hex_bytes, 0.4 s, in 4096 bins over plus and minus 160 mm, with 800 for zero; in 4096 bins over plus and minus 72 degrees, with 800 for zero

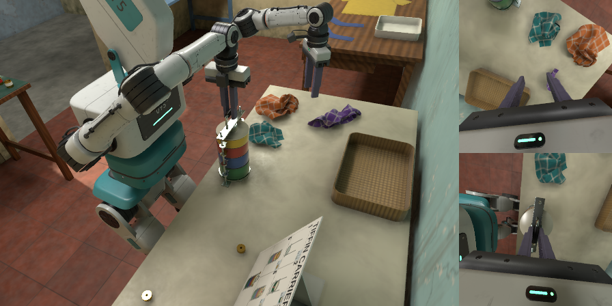R -34 593 857, 0 100 0, 91 0 -42, 15. L 256 608 1008, 0 100 0, -16 0 99, 60. Base. Camera 855, -4 66 75, 100 6 0

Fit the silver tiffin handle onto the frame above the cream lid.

80080280B800800800AFE800800800800800800887800800800
